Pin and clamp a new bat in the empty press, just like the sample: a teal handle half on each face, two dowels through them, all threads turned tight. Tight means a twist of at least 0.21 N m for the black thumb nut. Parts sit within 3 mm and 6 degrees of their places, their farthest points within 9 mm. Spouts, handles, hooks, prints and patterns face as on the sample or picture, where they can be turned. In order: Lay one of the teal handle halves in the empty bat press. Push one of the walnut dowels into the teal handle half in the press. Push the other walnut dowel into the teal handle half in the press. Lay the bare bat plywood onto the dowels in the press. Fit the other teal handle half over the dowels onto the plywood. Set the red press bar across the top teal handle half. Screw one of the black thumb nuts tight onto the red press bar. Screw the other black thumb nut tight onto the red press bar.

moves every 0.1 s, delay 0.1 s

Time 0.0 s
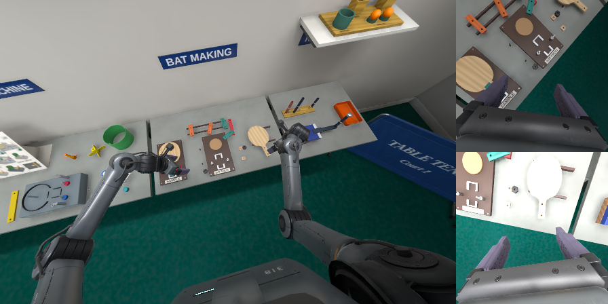C569 R568695332487598514581502559094e562649238 L441693305535590525572491431094e392621219

hold
B500500497
B500499489
B500497477
B500496465
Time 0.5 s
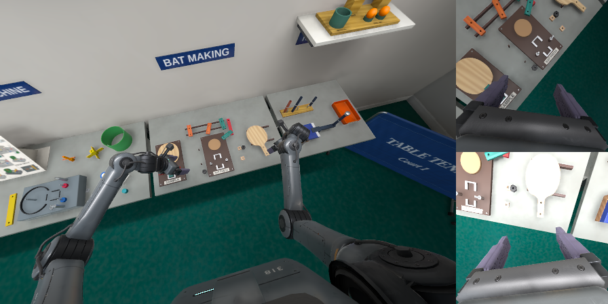C569 R570695332487598514582502558094e562649238 L442693306535590524571491430094e392621219

B500494455
B500493447
B501493439
B502492432
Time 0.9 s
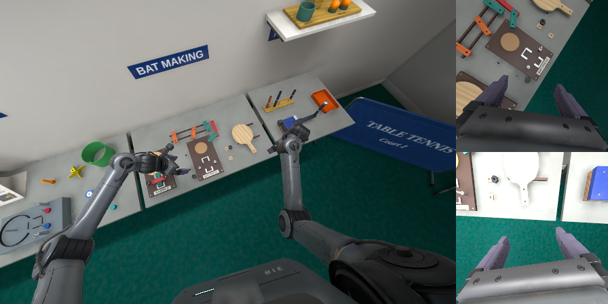C568 R572697336487598514582502556094e562651243 L444696312536590524570491429094e392624224

B502491427
B502491424
B502491423
B503491424
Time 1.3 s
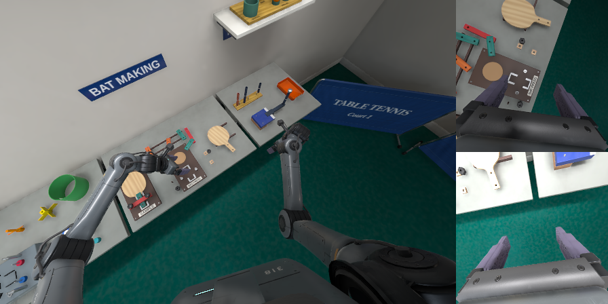C569 R564695331487598514581502559094e557649237 L437694303535590525572491431094e388622217

B503491426
B503491429
B502492435
B502493442
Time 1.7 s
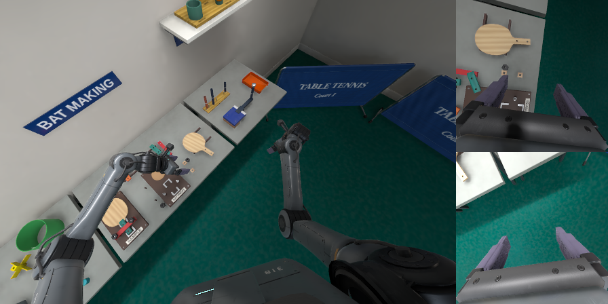C568 R568694335488598514583502555094e555648243 L439692314536590523569491428094e386621226

B502494451
B502496460
B501497471
B500499482
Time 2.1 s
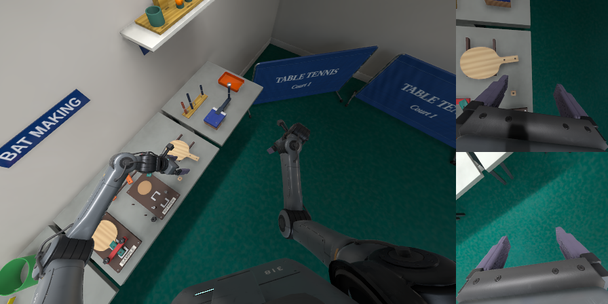C568 R568695336487598514582502557094e558649242 L440693311536590524570491429094e389622225

B499500493
hold
hold
hold
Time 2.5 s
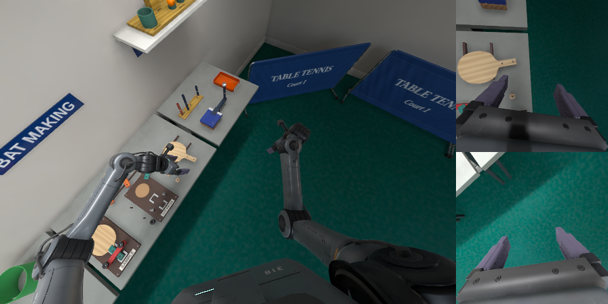C568 R563693337487598514581502558094e556647243 L436692310535590524571491431094e386620225

hold
hold
R500501500 L500501500
R500506500e500506500 L500506500e500506500
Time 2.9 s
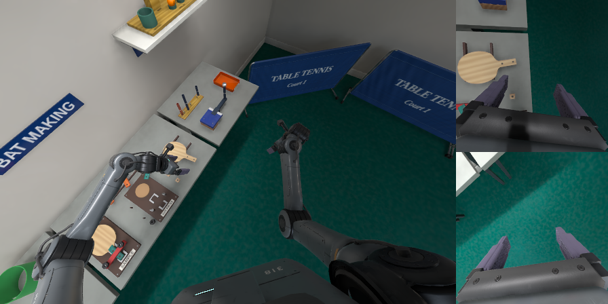C568 R563693337487598514581502558094e556647243 L436692311535590525571491431094e386620225

R500512500e500513500 L500512500e500513500
R500517500e501519500 L500518499e500518500
R500521500e499520500 L500522500e500521500
R500526500e497520500 L500526500e501522500
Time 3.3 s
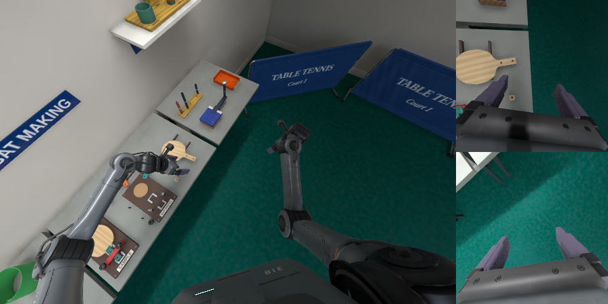C570 R566697334487598514582502557094e558650240 L439696309535590524571491430094e389622223

R500525500e498520500 L500524500e501521500
R500521500e500520500 L500520500e500520500
R500519500e500520500 L500519501e500520500
R500519500e500520500 L500520500e500520500
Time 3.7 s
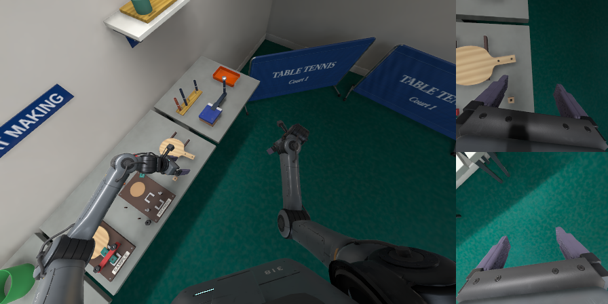C569 R564694333487598514582502557094e555645239 L436692308536590524571491430094e387618222

R500520500e500520500 L500521500e500520500
R500521500e500520500 L500520500e500520500
R500520500e500520500 L500520500e500520500
R500519500e500520500 L500519500e500520500
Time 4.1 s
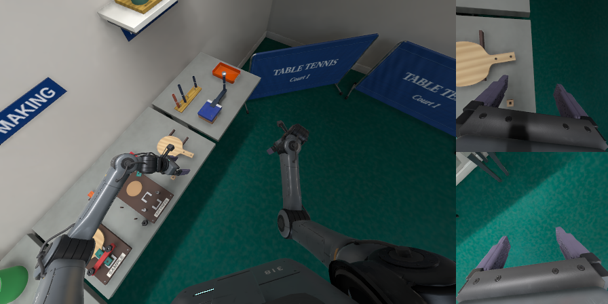C569 R567697336487598514581502558094e558647242 L439695309535590525572491431094e391620223

R500518500e501520500 L500519500e500520500
R500519500e501520500 L500519500e500520500
R500519500e500520500 L500519500e500520500
R500520500e500520500 L500520500e500520500
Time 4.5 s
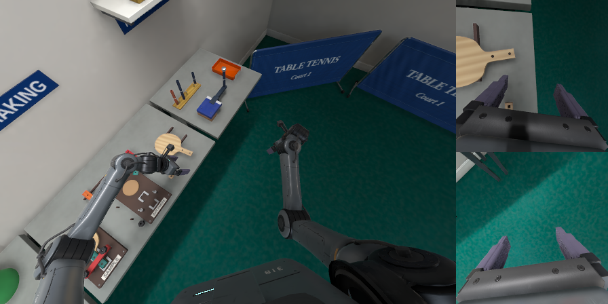C569 R566698335487598514581502558094e558650241 L439696308535590525572491431094e390623222

R500518500e501520500 L500518500e499519500
R500513500e503520500 L500513500e498517500
R500506500e503512500 L500506500e499510500
hold
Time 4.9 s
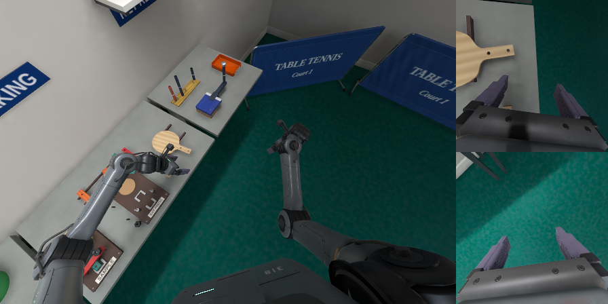C569 R570699333487598514581502559094e563652239 L443697306535590525572491431094e394625220

hold
hold
hold
L500500500500500500460
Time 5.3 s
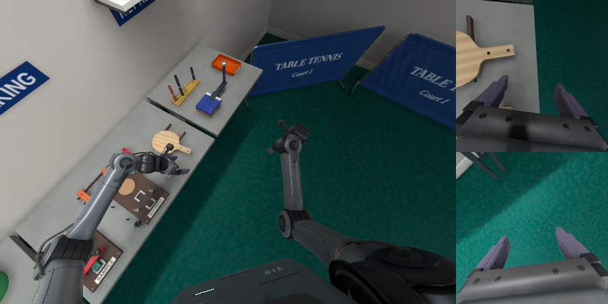C569 R565696331487598514581502559094e559650237 L438695304535590525572491431094e389623218

L498500501500499500460
L496500501500498500460
L491499502501495500500
L485498503501491500500
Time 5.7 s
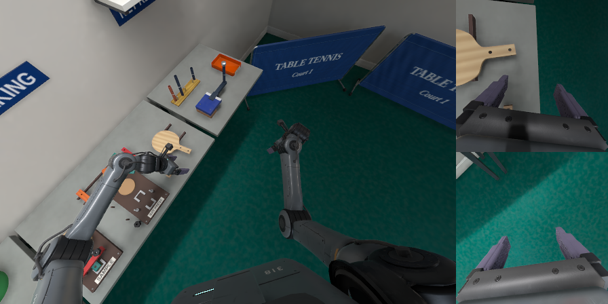C569 R565696331487598514581502559094e558650237 L437695304534590526574491433090e389623217

L478498505502488499463
L473497506502485499500
L469497506502483499500
L468496507503482500500
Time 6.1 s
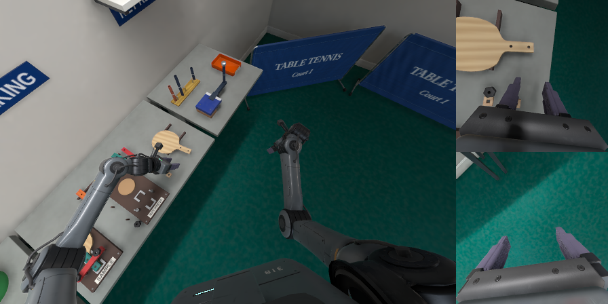C569 R565696331487598514581502559094e558650237 L426693306529589534586492449046e386622212

L467497507503481500500
L467498507503481500500
L467498507502482500500
L466498506502482501500
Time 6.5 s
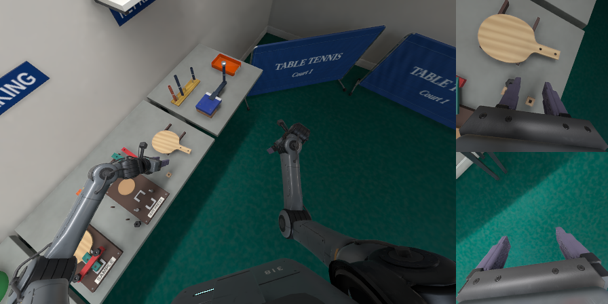C569 R565696331487598514581502559094e558650237 L412692309518588545596493475046e383621206

L466499506503481501500
L467500506503481501500
L466501506502482501500e501503494
L466501506502482501500
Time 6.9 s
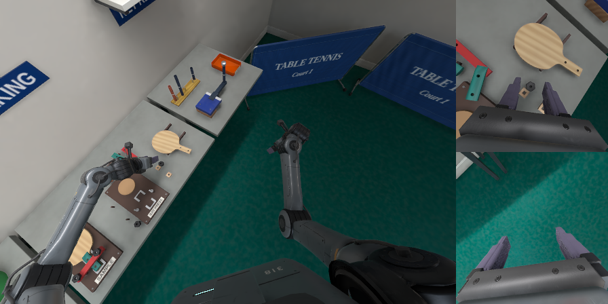C569 R565697331487598514581502559094e558650237 L397692312503586551600495503046e382620203

L466501505503482502500
L466502505503481502500
L466504505502481502500
L467504505502482502500
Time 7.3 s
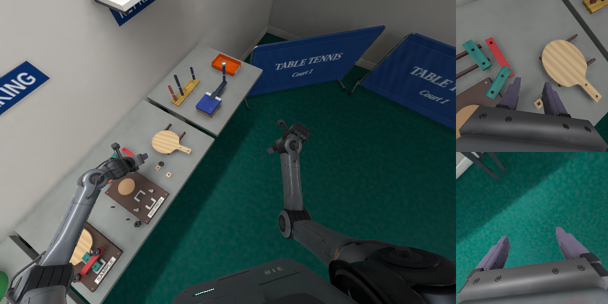C569 R565696331487598514581502559094e558650237 L381693314487584553595496531046e382622201

L467504505502482502500
L466505504501481502500
L466505504501481502500
L466505504502482502500
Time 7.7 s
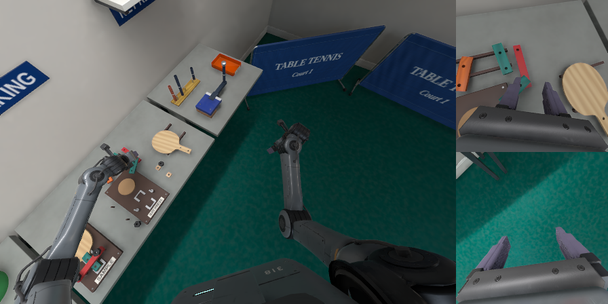C569 R565696331487598514581502559094e559650237 L366695316470582548583497556046e384623204

L466506503502482503500
L466507503501482503500
L467507503501482503500
L468507503501482503500
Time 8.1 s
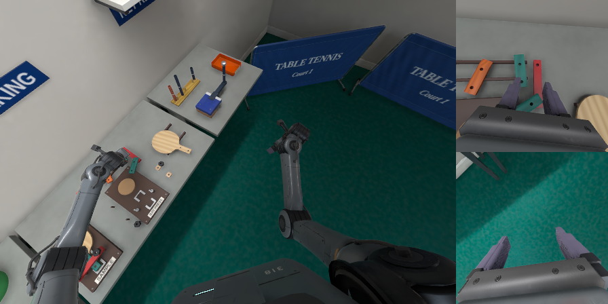C569 R565696331487598514581502559094e558650237 L351697317455580539564499577046e387624211

L472508503500484502500
L476508502500486502500
L483508502501490502500
L489507501500494501500
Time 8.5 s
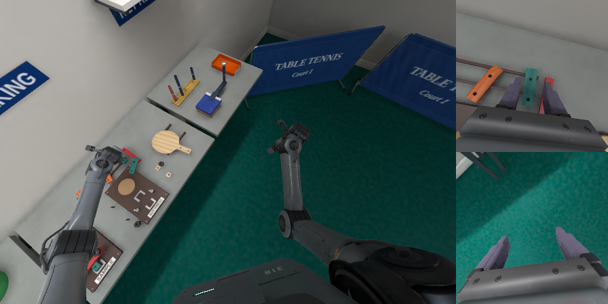C569 R565696332487598514581502559094e558650237 L339701318444578528545500589046e392623222

L494506500
L498504500500499501500
L500503499
L501502500
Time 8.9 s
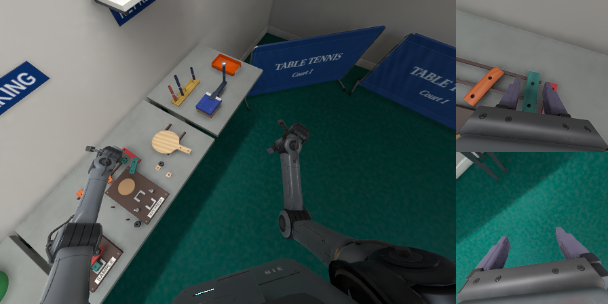C569 R565696331487598514581502559094e558650237 L337703318442578526541500591046e394623226

hold
L500500501
hold
hold
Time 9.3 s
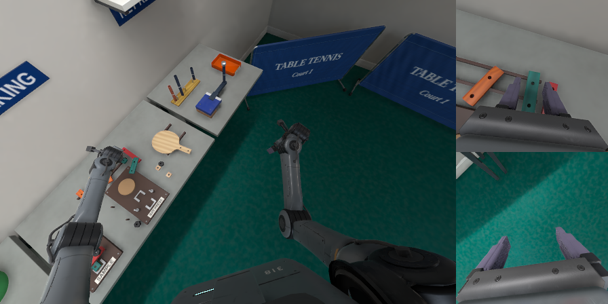C569 R565696331487598514581502559094e558650237 L337704318442578526541500591046e394623227

hold
L501503501
L501507502500501499500
L501511502500502499500
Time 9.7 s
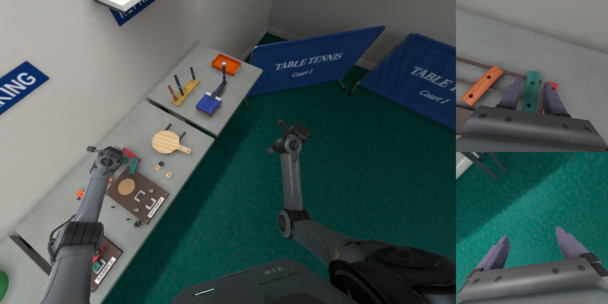C569 R565696331487598514581502559094e558650237 L337705319443578526542500591046e395623227

L500514502
L501514501
L501511501
L500507500
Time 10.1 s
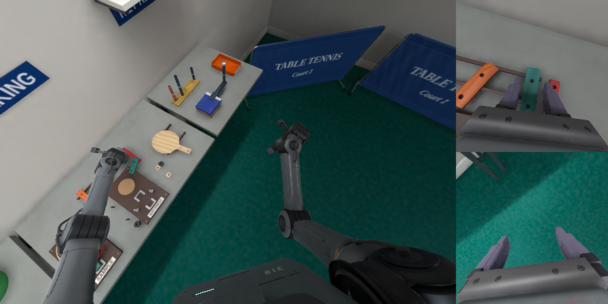C569 R565696331487598514581502559094e558650237 L338710320444578527543500590046e398622232

hold
L500501500
L500500500500500500460
L500500500500500500460
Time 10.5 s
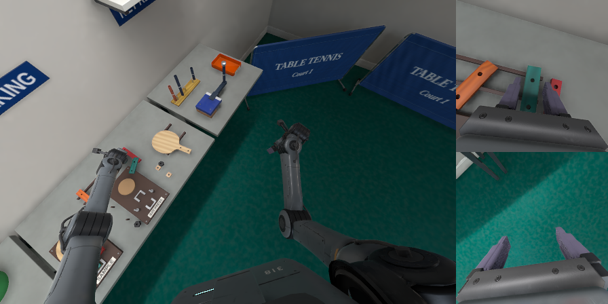C569 R565696331487598514581502559094e558650237 L338712320444578527543500590046e400622234

L500500499500500500460
L500500500
hold
L500500501500500500464
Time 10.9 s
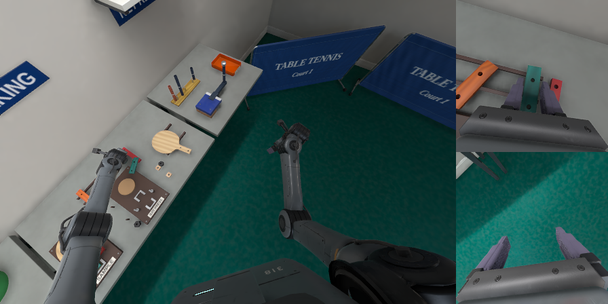C569 R565696331487598514581502559094e558650237 L337712319444578527543500590030e400622233

L500500500
hold
hold
hold
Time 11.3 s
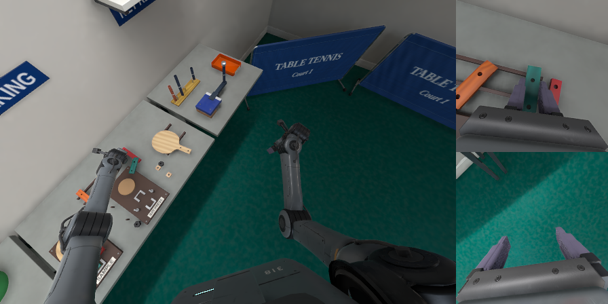C569 R565696331487598514581502559094e558650237 L337712319444578527543500590029e400622234

hold
hold
L500498500
L501496499
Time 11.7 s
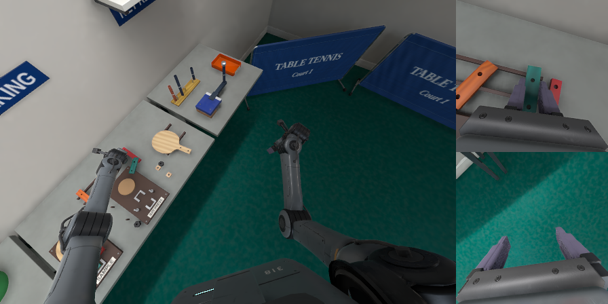C569 R565696331487598514581502559094e558650237 L338712319444578527543500590029e400622234

L503493496
L506490492
L512488485500501500500e485511463
L518486478e485511454
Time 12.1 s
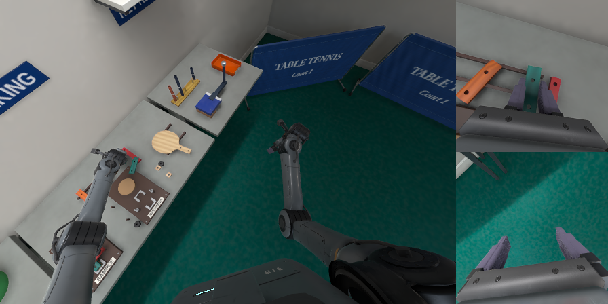C569 R565696331487598514581502559094e558650237 L340708317444578527543500590029e396624227

L525487470500501500500
L529488465500502500500
L532491462
L533494461500501500500
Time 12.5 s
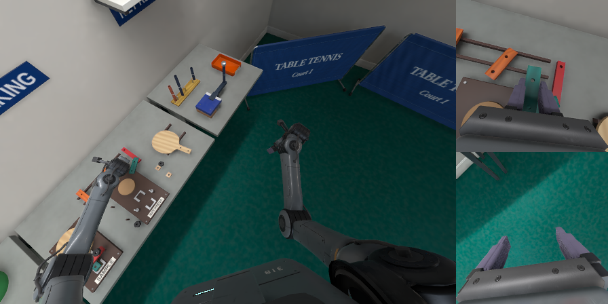C569 R565696331487598514581502559094e558650237 L351702303444578529545500589029e389628206

L534497461500501500500
L533498460500502500500
L533501460
L533503460499501499500
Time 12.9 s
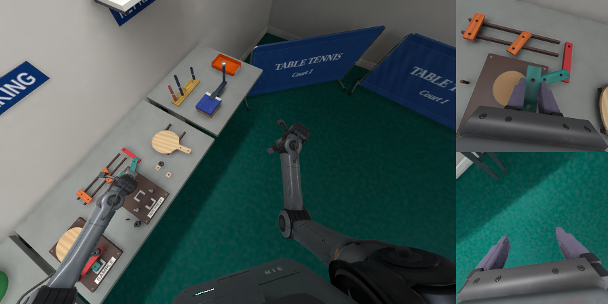C569 R565696331487598514581502559094e558650237 L366700286445578530548500588029e385626188

L533505461499501499500e492488476
L532506463500501500500e490486483
L528508468500501500500
L522508473500501500500
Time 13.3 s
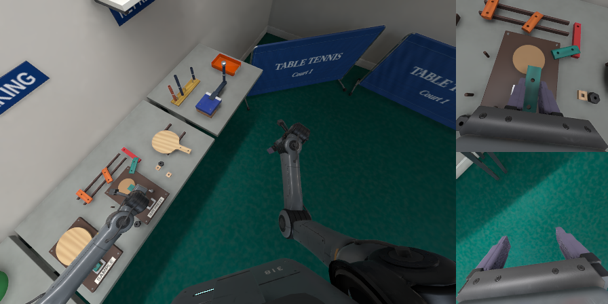C569 R565696331487598514581502559094e558650237 L381702269446578531549500587029e381620177

L516508481500501500500
L510508488
L505506494
L502505498
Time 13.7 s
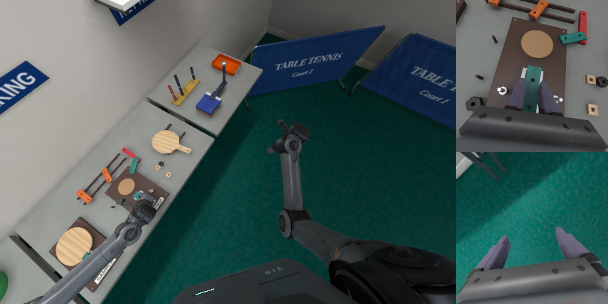C569 R565696331487598514581502559094e559650237 L387706262446578531550500587029e378616178

hold
hold
L500501501
L500501500
